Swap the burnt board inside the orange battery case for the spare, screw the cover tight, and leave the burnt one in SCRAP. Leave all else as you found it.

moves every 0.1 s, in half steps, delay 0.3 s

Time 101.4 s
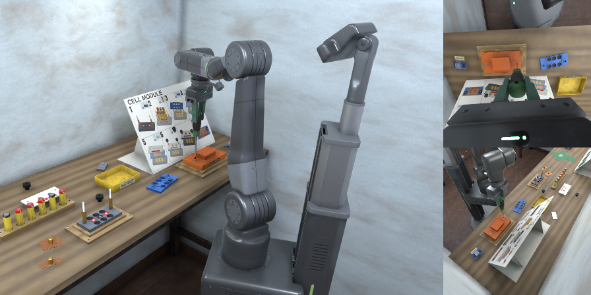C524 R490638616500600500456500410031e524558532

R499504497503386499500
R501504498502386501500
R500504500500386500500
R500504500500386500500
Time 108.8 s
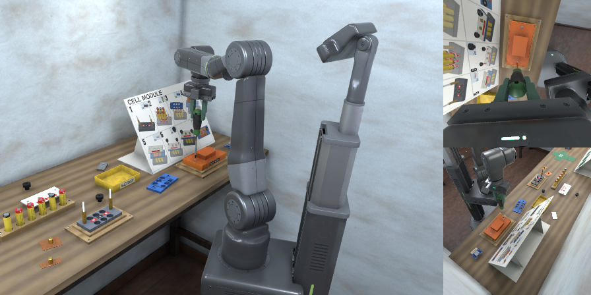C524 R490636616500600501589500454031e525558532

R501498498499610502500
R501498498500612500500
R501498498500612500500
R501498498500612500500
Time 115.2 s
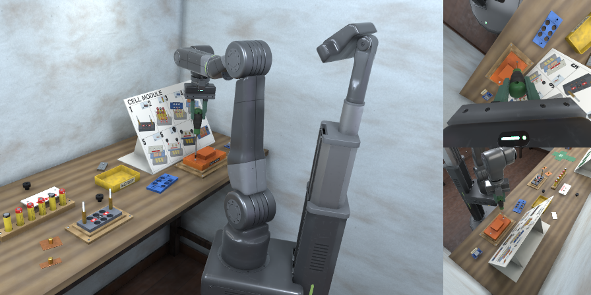C524 R490636616500600500400500491031e525558532

R501498498500612500500
R499500497500604500500
R499508497500564500500
R501514498502514501500
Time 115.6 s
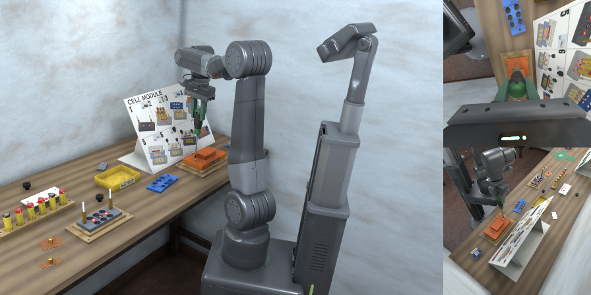C524 R491635616500600500428500569031e525558532

R501510498502456501500
R499504497500410500500
R498504499500390500500
R498504499500388500500
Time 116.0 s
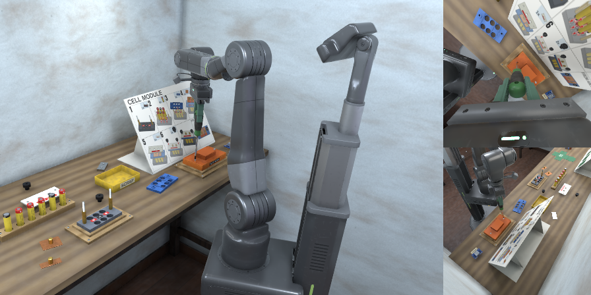C524 R490637616500600500469500595031e525558532

R501504498500388500500
R499504497500386500500
R499504497500386500500
R498504499500386500500
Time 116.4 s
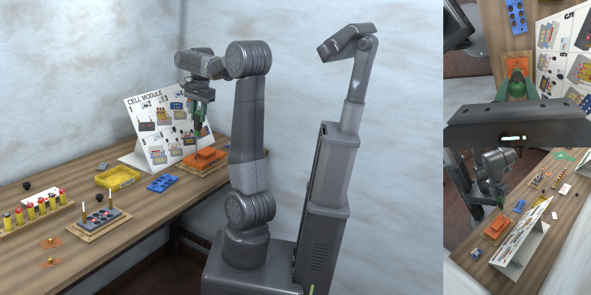C524 R491637616500600500412500547031e524558532

R498504499500386500500
R499504497500386500500
R499504497500386500500
R499504497500388500500
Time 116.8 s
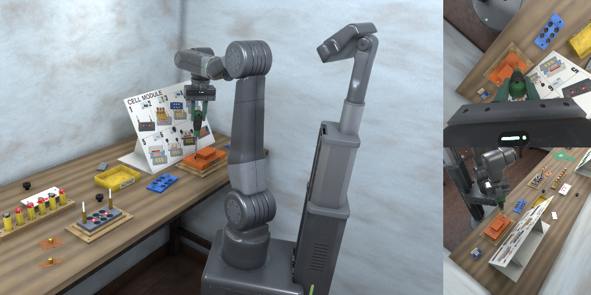C524 R490637616500600500407500464031e525558532

R499504497501388498500
R501504498501386498500
R501504498500386500500
R501504498500386500500
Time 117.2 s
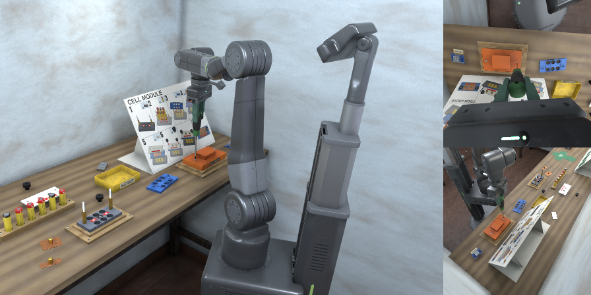C524 R490637616500600500466500406031e524558532

R501504498501386498500
R499504497501386498500
R501504498500388500500
R501504498500388500500
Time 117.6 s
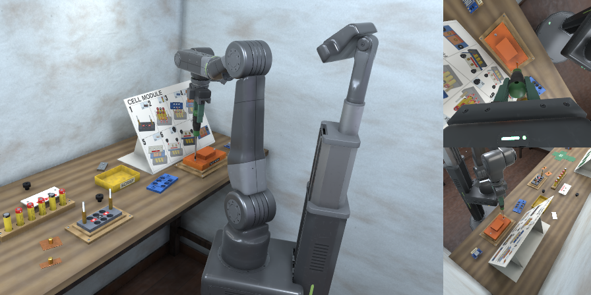C524 R490637616499600500549500413031e525558532

R501504498500386500500
R501504498501394498500
R501504498500434500500
R501504498500476500500
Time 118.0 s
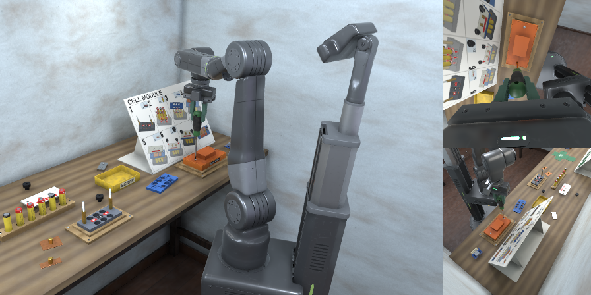C524 R490637616500600500598500480031e525558532

hold
hold
R498496499
R499490497
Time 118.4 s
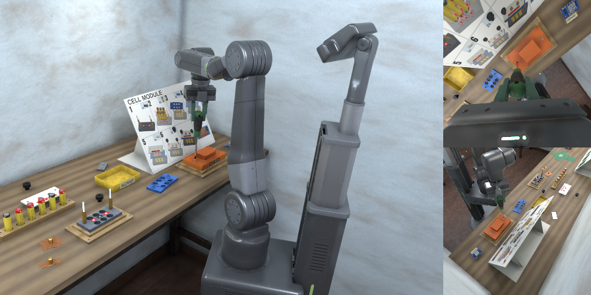C524 R491637616500600500596500529031e525558532

R496478490501506498500
R491472479502516496500
R481474457503530493500
R471480438503546486500
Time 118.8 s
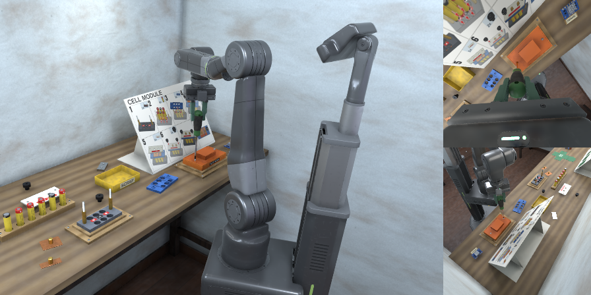C524 R490636616500600500595500530031e525558532

R462488419505562483500
R454498407509572482500
R452504400514578482500
R452506400517580481500
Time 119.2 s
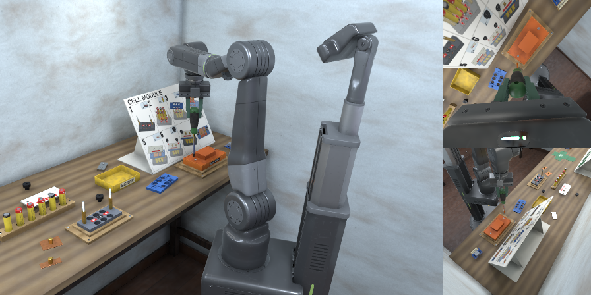C524 R486631607506600501600493507031e526557527

R452508400518578482500
R452510400523578481500
R452512400527576483500
R453514403527574483500
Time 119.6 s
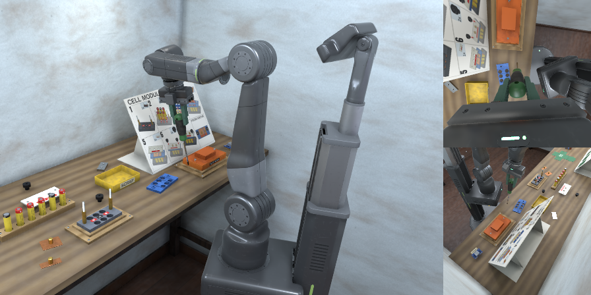C524 R476632586522597503585482451031e526556521

R460520412526566485500
R467530428524554488500
R476540449516538492500
R485550468510524496500
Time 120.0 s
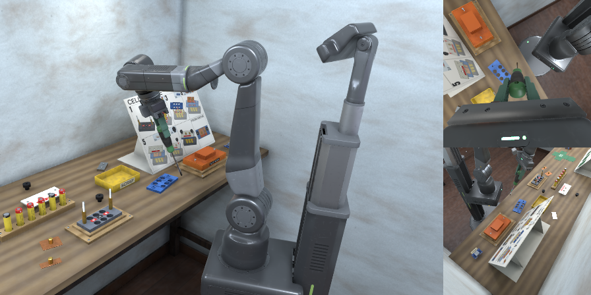C524 R465634565538592505541488410031e521557519

R493550484505512498500
R500544496
R502532501
R502520501
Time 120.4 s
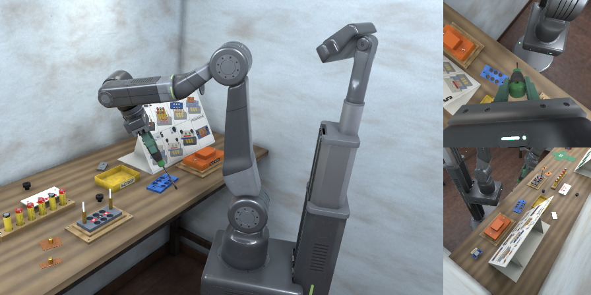C524 R459643553546589505512500401031e512558518

R503508499
R501502498
hold
hold
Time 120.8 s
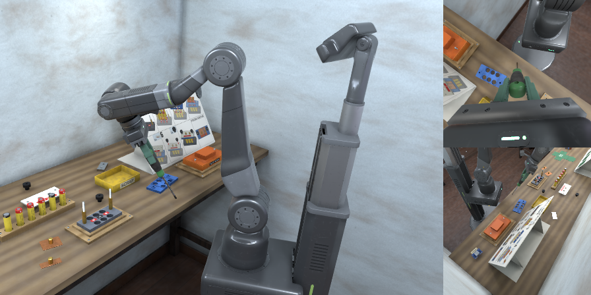C524 R459651552547588505510500401031e509559519

R502498501
hold
R502498501
R504498502
hold
R502500501
hold
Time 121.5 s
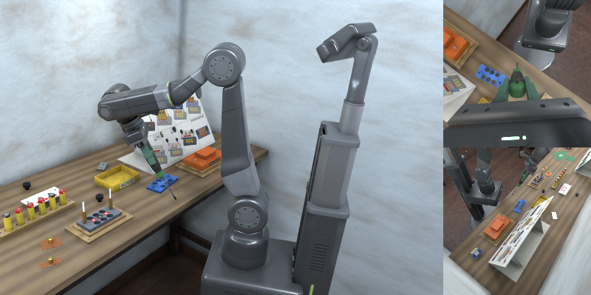C524 R459651552547588505510500401031e509559519

hold
R494508500501500498504
R484518498
R469526496
R457534493
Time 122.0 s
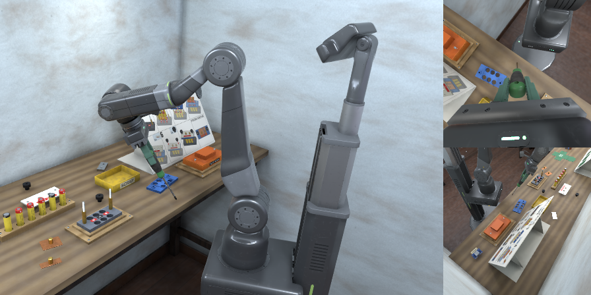C524 R459651553546588505510500401031e509559519

R453544494500500500500
R457546495500500500504
R460548497500500500500
R465550496
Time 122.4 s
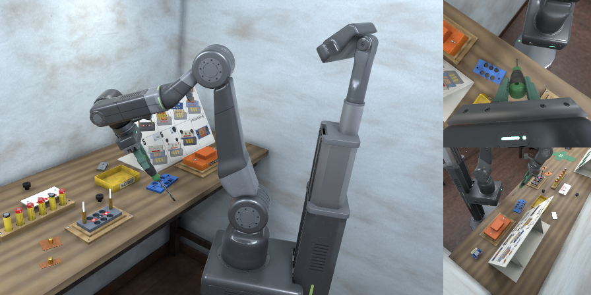C524 R452656552548587505510500401032e500562520

R469554496500500500500
R474556496
R477558497
R484556498
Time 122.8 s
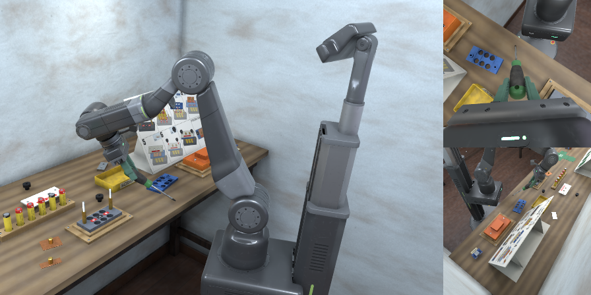C524 R443667551550587505510500401032e488568521

R487550499
R490542498
R494528500
R498514499
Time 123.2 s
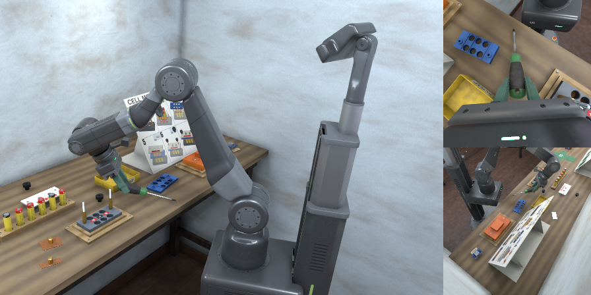C524 R438680551550586505510500401032e477574522

hold
hold
hold
R500500500499500502525
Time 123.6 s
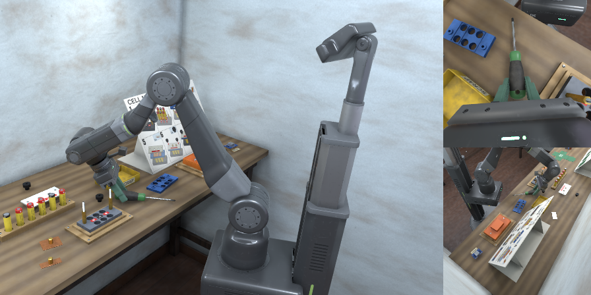C524 R436687551551586505510500401032e473577522

hold
hold
hold
hold
hold
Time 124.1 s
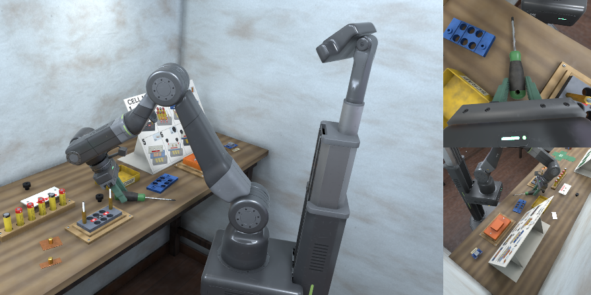C524 R436687551550586505510500401046e473577522

hold
hold
R503490499
R503478499
R504460502
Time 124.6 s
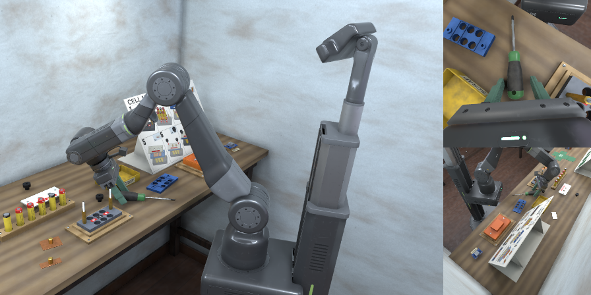C524 R436687551550587505510500401056e473577522

R505446504
R513438512503504503500
R521440524504508506465
R537454541504512510500
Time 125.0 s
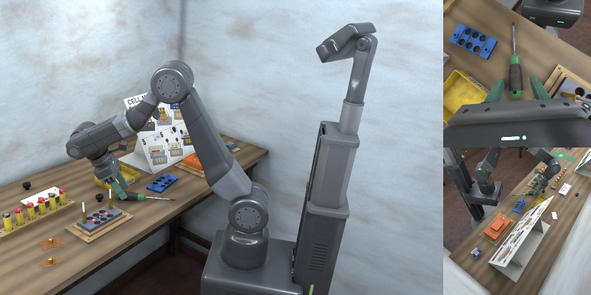C524 R436681551550587505510500401056e476575522

R550470557507516514500
R561484573508520518500
R568496582507524520500
R571498585509526521500
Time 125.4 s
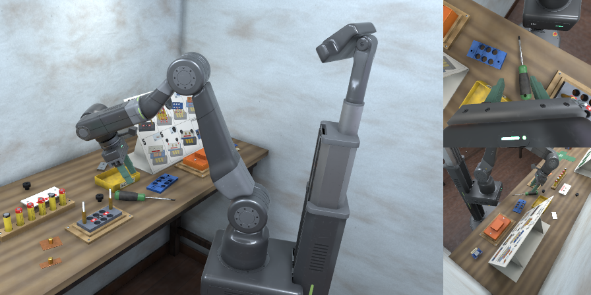C524 R442669558544590505503504400044e486569523

R571498585509526521500
R573498586507526520500
R573498586506526522500
R571498585504526521500
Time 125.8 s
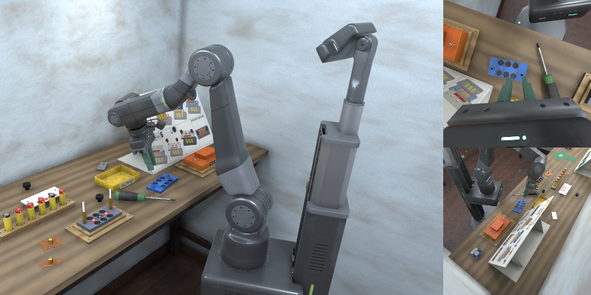C524 R457668576531595503483508402021e500563528

R571498585502526520500
R568500586502526520500
R566498581503524519500
R558500569501520513500
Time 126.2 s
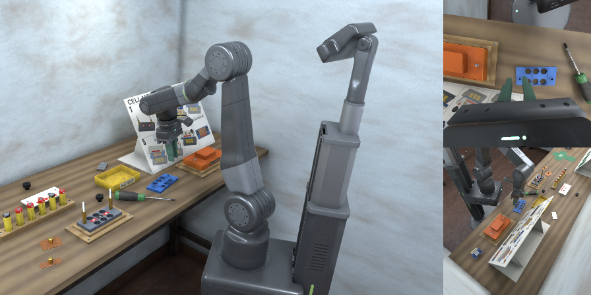C524 R473668595515599501462507408021e512560533

R548502557500516511500
R532504539501510507500
R518504520
R506502507
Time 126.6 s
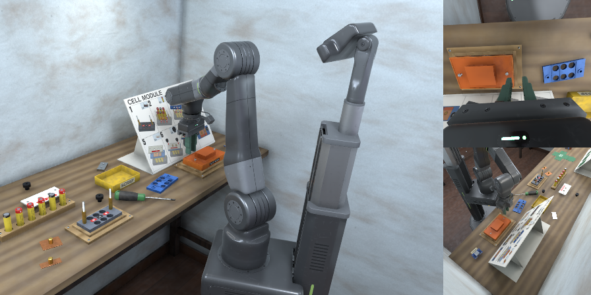C524 R487668612502600500446501416021e517560539

R502498501500500500500
R501498498
hold
hold
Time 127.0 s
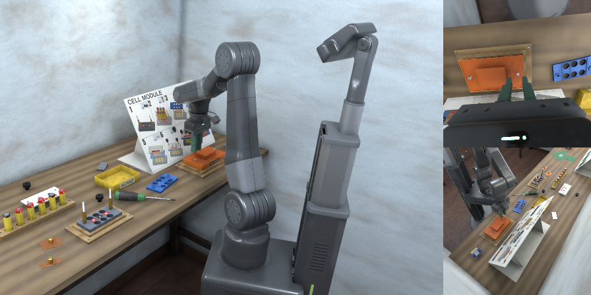C524 R491669617500600500444500417021e518561543

hold
R500498496
R498498495
hold
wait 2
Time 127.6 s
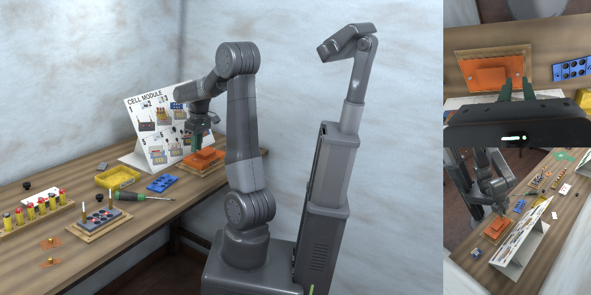C524 R491669616500600500444500417021e518561543

R501508498
R501520498
R501530498
R501536498
R502532496
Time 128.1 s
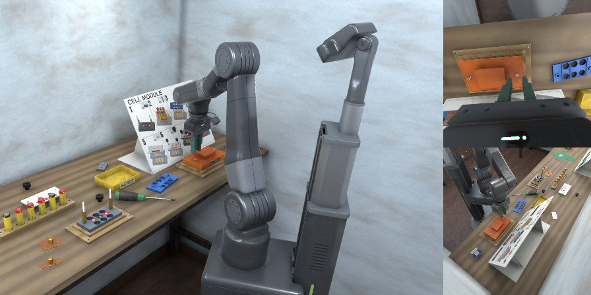C524 R490670616500600500444500417021e518561543

R501522498
R499512497
R499506497
hold
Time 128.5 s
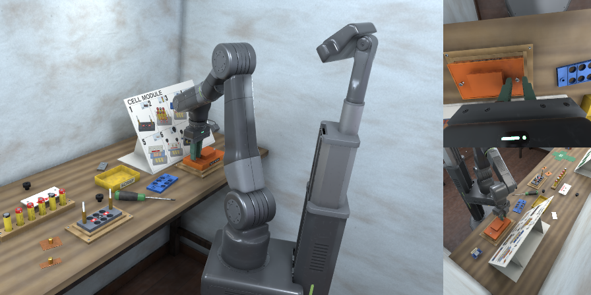C524 R490678616500600500444500417021e516563546

R501500498
R501498498500500500479
hold
R501498498
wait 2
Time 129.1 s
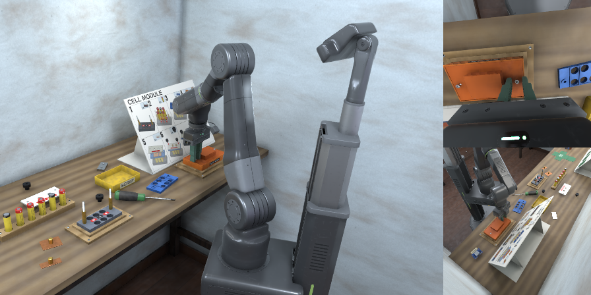C524 R490679616500600500444500417021e515563547

hold
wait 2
R501494498
R501486498
R501468498
